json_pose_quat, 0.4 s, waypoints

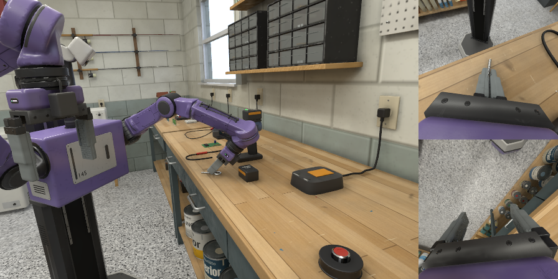R 528 -363 256, 0 0 -100, 0 100 0, 94. L 510 226 19, -67 -12 -73, -17 99 -1, 6. Camera 937 -610 383, -44 86 -25, 89 44 -6
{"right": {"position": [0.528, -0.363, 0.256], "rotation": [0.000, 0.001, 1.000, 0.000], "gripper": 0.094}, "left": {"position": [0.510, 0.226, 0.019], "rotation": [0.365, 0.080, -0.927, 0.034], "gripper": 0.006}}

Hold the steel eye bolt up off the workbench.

{"right": {"position": [0.528, -0.364, 0.256]}, "left": {"position": [0.511, 0.226, 0.019], "rotation": [0.364, 0.080, -0.928, 0.034], "gripper": 0.026}}
